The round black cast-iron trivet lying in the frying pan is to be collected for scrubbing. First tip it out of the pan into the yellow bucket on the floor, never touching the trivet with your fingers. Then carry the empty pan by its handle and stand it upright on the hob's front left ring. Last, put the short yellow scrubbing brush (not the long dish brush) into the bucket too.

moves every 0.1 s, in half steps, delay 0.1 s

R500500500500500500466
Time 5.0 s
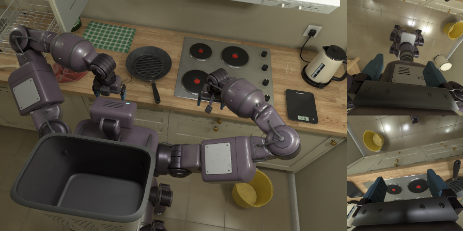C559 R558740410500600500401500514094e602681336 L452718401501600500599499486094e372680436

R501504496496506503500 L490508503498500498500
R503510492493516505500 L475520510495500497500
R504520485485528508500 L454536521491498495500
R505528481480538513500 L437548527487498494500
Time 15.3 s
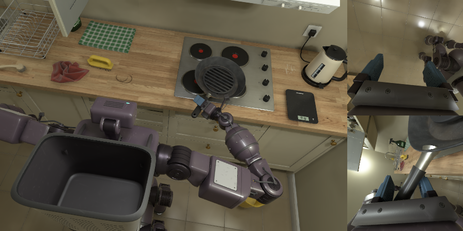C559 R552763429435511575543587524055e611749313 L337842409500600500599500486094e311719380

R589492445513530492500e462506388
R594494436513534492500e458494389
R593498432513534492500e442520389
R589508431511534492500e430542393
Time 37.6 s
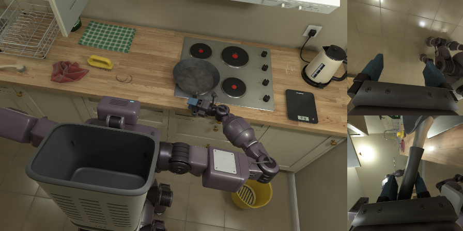C559 R539780438410515541521597509039e615758341 L337854410500600500599500486094e312728384

Re497514494
R500496500512500496500e495516497
Re497514494
R500498500e497514496
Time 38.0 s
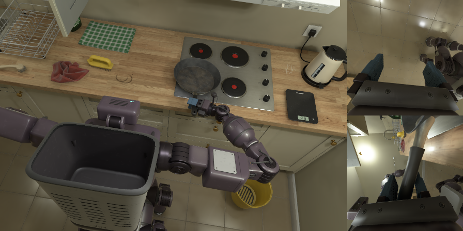C559 R539780438410516541521597510039e615758341 L336854410500600500599500486094e311728384

R499508496516500496500e497518490
R501518492519500493500e494524487
R501520490517500494500e492528487
R501522494513500494500e493528491
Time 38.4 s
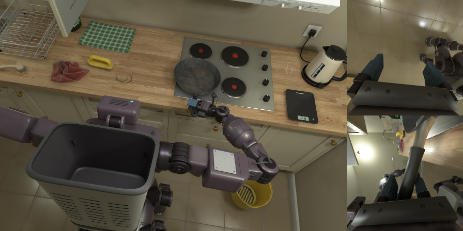C559 R539783437411516542523596513040e615760339 L336854410500600500599500486094e312728384

R500518498512500496500e495522493
R500516498e495520495
Re495518497
Re496514499
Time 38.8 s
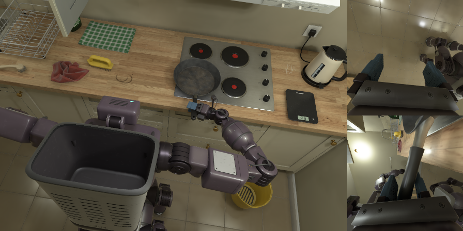C559 R539787436411516543525595516039e614762338 L336854410500600500599500486094e312728384

Re496510501
Re496510501
Re497510496 L500500498
Re497510496
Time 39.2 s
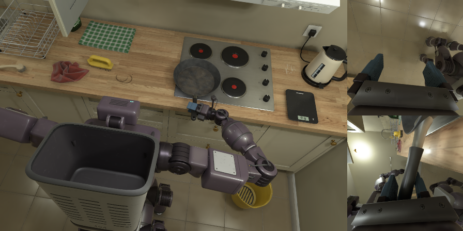C559 R539787436411517543525596516039e614762338 L336854410500600500599500486094e311729384

R498500500498500500517e498512498
hold
R498498500504498499500
hold
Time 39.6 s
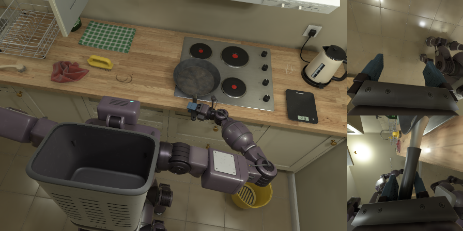C559 R539787436411518542525596512038e614762339 L336854409500600500599500486094e312728384

R500498500
hold
R504500499
R517498494
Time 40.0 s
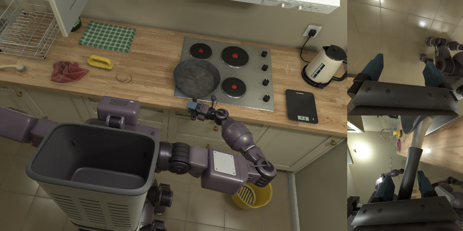C559 R540787436411517542525596515056e614764338 L336854409500600500599500486094e312728384

R533498489
R546496485
R552494483
R554484482
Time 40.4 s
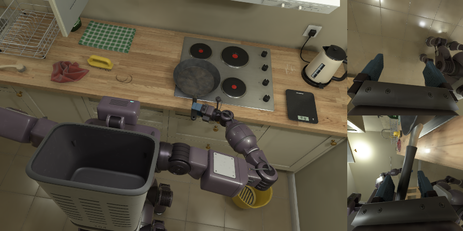C559 R549786433411517542525596515056e614761332 L336854409500600500599500486094e312728384

R548472485
R535464489
R519464493
R508476497
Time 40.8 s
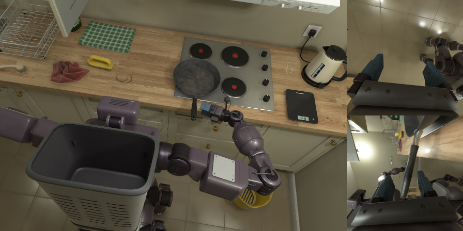C559 R557779431411517542525596515056e614756327 L336854409500600500599500486094e312728384

R500490500
hold
hold
R500500500
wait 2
